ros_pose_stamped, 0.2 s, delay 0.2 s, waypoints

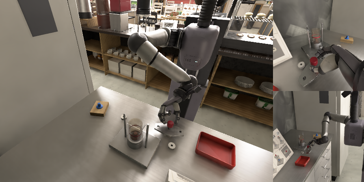R 482 12 72, 67 36 -64, 48 -88 1, 34, tips 13 16 104, 20 63 105, 5 62 105, -8 34 55. Base. Camera 888 68 510, -71 -38 -59, -48 87 2
pose: {position: {x: 0.4820, y: 0.0117, z: 0.0721}, orientation: {x: -0.878, y: -0.224, z: -0.410, w: 0.101}}
gripper: {position: 0.0343}
thumb: {thumb_x: 0.0125, thumb_y: 0.0156, thumb_z: 0.1042}
index: {index_x: 0.0201, index_y: 0.0628, index_z: 0.1055}
middle: {middle_x: 0.0050, middle_y: 0.0623, middle_z: 0.1052}
ring: {ring_x: -0.0084, ring_y: 0.0338, ring_z: 0.0550}
base: {forward: 0.0000, left: 0.0000, turn_left: 0.000}

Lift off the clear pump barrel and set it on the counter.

pose: {position: {x: 0.4694, y: -0.0067, z: 0.1121}, orientation: {x: -0.879, y: -0.285, z: -0.370, w: 0.097}}
gripper: {position: 0.0341}
thumb: {thumb_x: 0.0127, thumb_y: 0.0162, thumb_z: 0.1042}
index: {index_x: 0.0201, index_y: 0.0629, index_z: 0.1054}
middle: {middle_x: 0.0050, middle_y: 0.0623, middle_z: 0.1051}
ring: {ring_x: -0.0084, ring_y: 0.0338, ring_z: 0.0539}
base: {forward: -0.0002, left: -0.0001, turn_left: 0.000}
